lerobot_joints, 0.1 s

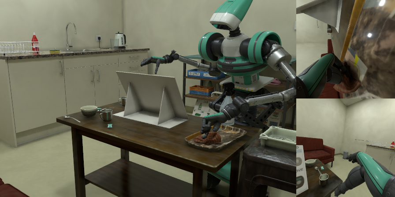R joints -33 22 65 135 66 -34 24, 397 -516 864, 71 13 -69, 61 -61 51, 96, tips 15 -12 123, 21 106 124, 4 106 125, -12 107 122, -28 104 102. L joints 25 56 -24 98 67 -31 -73, 603 312 636, 63 23 -74, -34 94 1, 0, tips 1 -54 116, 20 -33 116, 6 -46 63, -10 -43 56, -22 -41 51. Torso joints 119. Base. Camera 1430 1181 1092, -50 -84 -22, -86 52 0
{"right_j1.pos": -32.7, "right_j2.pos": 22.5, "right_j3.pos": 64.6, "right_j4.pos": 134.5, "right_j5.pos": 66.5, "right_j6.pos": -34.2, "right_j7.pos": 23.6, "right_grip.pos": 100, "right_thumb_x.pos": 15.0, "right_thumb_y.pos": -12.1, "right_thumb_z.pos": 123.1, "right_index_x.pos": 21.1, "right_index_y.pos": 105.7, "right_index_z.pos": 124.2, "right_middle_x.pos": 4.0, "right_middle_y.pos": 106.4, "right_middle_z.pos": 125.2, "right_ring_x.pos": -12.5, "right_ring_y.pos": 106.8, "right_ring_z.pos": 121.6, "right_little_x.pos": -28.1, "right_little_y.pos": 104.4, "right_little_z.pos": 102.2, "left_j1.pos": 25.3, "left_j2.pos": 56.2, "left_j3.pos": -23.9, "left_j4.pos": 98.3, "left_j5.pos": 67.5, "left_j6.pos": -30.7, "left_j7.pos": -72.9, "left_grip.pos": 0, "left_thumb_x.pos": 0.8, "left_thumb_y.pos": -53.9, "left_thumb_z.pos": 115.7, "left_index_x.pos": 20.1, "left_index_y.pos": -32.8, "left_index_z.pos": 116.1, "left_middle_x.pos": 6.0, "left_middle_y.pos": -45.7, "left_middle_z.pos": 62.8, "left_ring_x.pos": -10.4, "left_ring_y.pos": -42.9, "left_ring_z.pos": 56.2, "left_little_x.pos": -21.7, "left_little_y.pos": -41.4, "left_little_z.pos": 51.3, "t1.pos": 118.6, "forward.pos": 0.0, "left.pos": 0.0, "turn_left.pos": 0.0}

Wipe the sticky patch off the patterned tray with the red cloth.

{"right_j1.pos": -32.7, "right_j2.pos": 22.5, "right_j3.pos": 64.6, "right_j4.pos": 134.5, "right_j5.pos": 66.5, "right_j6.pos": -34.2, "right_j7.pos": 23.6, "right_grip.pos": 100, "right_thumb_x.pos": 14.9, "right_thumb_y.pos": -12.0, "right_thumb_z.pos": 123.1, "right_index_x.pos": 21.1, "right_index_y.pos": 105.6, "right_index_z.pos": 124.3, "right_middle_x.pos": 3.9, "right_middle_y.pos": 106.3, "right_middle_z.pos": 125.3, "right_ring_x.pos": -12.6, "right_ring_y.pos": 106.7, "right_ring_z.pos": 121.6, "right_little_x.pos": -28.1, "right_little_y.pos": 104.3, "right_little_z.pos": 102.2, "left_j1.pos": 31.8, "left_j2.pos": 52.3, "left_j3.pos": -26.3, "left_j4.pos": 91.8, "left_j5.pos": 69.7, "left_j6.pos": -32.9, "left_j7.pos": -77.6, "left_grip.pos": 0, "left_thumb_x.pos": 17.7, "left_thumb_y.pos": -70.9, "left_thumb_z.pos": 107.9, "left_index_x.pos": 22.1, "left_index_y.pos": -23.4, "left_index_z.pos": 108.4, "left_middle_x.pos": 6.0, "left_middle_y.pos": -44.3, "left_middle_z.pos": 63.9, "left_ring_x.pos": -10.6, "left_ring_y.pos": -43.1, "left_ring_z.pos": 55.8, "left_little_x.pos": -21.3, "left_little_y.pos": -41.4, "left_little_z.pos": 51.3, "t1.pos": 118.6, "forward.pos": 0.0, "left.pos": 0.2, "turn_left.pos": 0.0}
